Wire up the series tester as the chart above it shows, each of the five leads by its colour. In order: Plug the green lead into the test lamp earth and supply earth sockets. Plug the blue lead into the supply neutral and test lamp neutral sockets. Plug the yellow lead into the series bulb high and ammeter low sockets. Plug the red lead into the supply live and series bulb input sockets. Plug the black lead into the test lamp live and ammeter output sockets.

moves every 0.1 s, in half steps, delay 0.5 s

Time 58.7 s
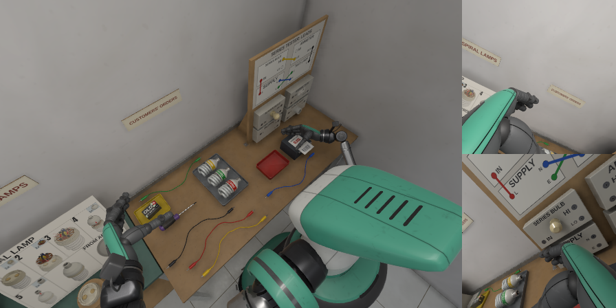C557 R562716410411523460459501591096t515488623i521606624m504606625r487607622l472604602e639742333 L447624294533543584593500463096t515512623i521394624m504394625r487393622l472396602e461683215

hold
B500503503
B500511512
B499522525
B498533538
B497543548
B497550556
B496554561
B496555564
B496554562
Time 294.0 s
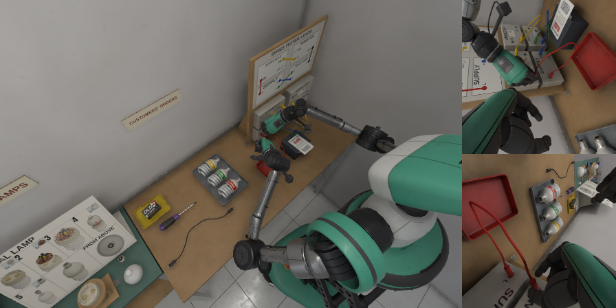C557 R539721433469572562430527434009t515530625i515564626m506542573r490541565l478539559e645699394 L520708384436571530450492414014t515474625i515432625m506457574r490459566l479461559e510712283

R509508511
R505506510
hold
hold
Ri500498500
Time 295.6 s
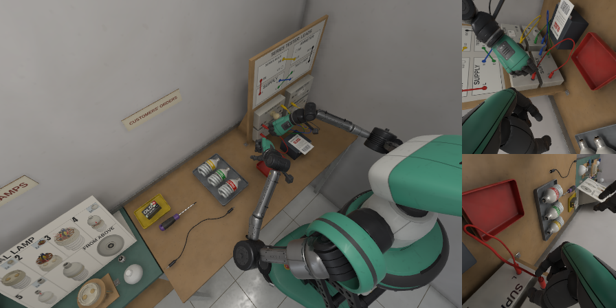C557 R546721432468568566428527437010t515530625i515565626m506544574r490540566l479539560e654702394 L520708384436571530450492414014t515474625i515432625m506457574r490459566l479461559e510712283

R486496517i498502501 L498500502
R488494517i498506502
R488496517i497507502
R488498517i497509503
R490500519i496511503
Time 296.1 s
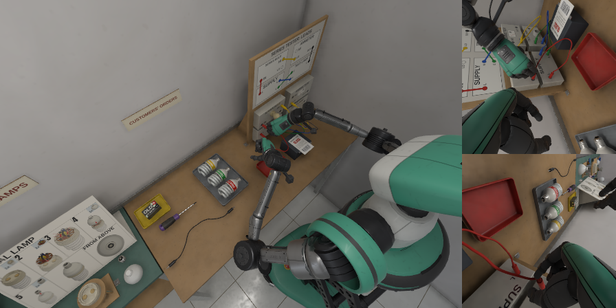C557 R544721432469569565427527437006t515530625i517558624m506544574r490540566l479539560e650701394 L520708384436571530450492414014t515474625i515432625m506457574r490459566l479461559e510712283

R492500521i496512503
R492498521i495514503
R492496523i495514503
R492496517i496511502
R489496515
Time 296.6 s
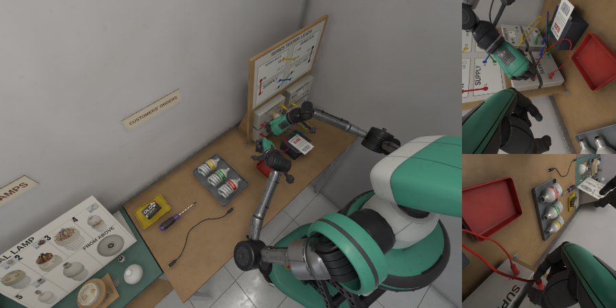C557 R543721432469569565428527437005t515530625i517556624m506544574r490540566l479539560e650701394 L520707383436571530450492414014t515474625i515432625m506457574r490459566l479461559e510712283

Ri496510501
hold
hold
hold
R498496504t500498500i495512501
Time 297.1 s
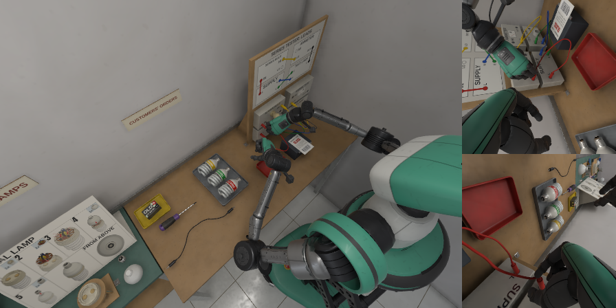C557 R544721433469569565428527436008t515530625i515563626m506544574r490540566l479539560e650700394 L520708383436571530450492414014t515474625i515432625m506457574r490459566l479461559e510712283

R506496495t500496500i495514501
R509494487i496513500
R512488477t500498500
R527478461500502502500i500495499
R546470454500508502500i501491499
R569468460499522506500i501491500
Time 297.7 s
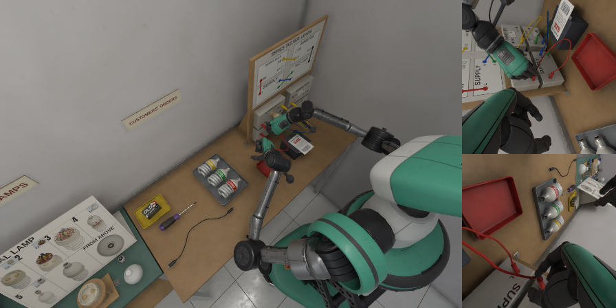C557 R544721433469569566428528437011t515529625i515567626m506544574r490540566l479539560e651701394 L520708384436571530450492414014t515474625i515432625m506457574r490459566l479461559e510712283

R584470476495536511500i501495500
R591474488493544513500
R592474494495548512500
R590474496495548512500
R586476496495546512500
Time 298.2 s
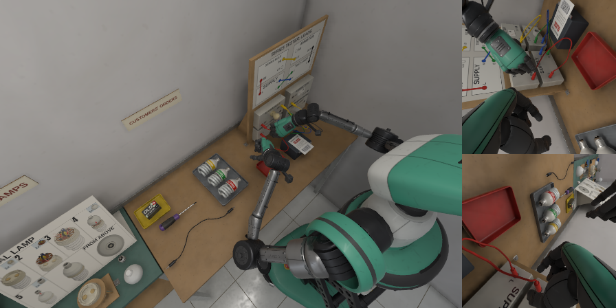C557 R551716425470568567425526440016t515526625i514571626m506543574r490540566l479539560e661703394 L520708384436571530450492414014t515474625i515432625m506457574r490459566l479461559e510712283

R566482498497536508500
R544488498499524506500
R522494500498512502500
hold
R500498500
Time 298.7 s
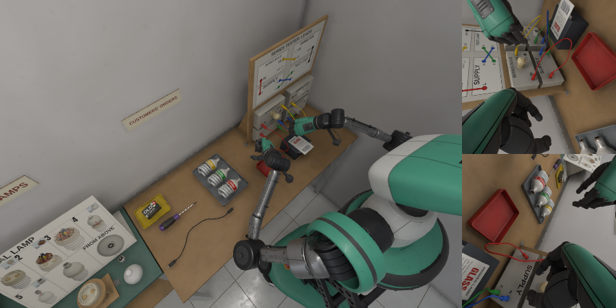C557 R574710422488569572405514471015t515526625i515568626m506543574r490540566l479539560e680704389 L520708384436571530450492414014t515474625i515432625m506457574r490459566l479461560e510712283

hold
hold
B499502501
B497507505
B492514510
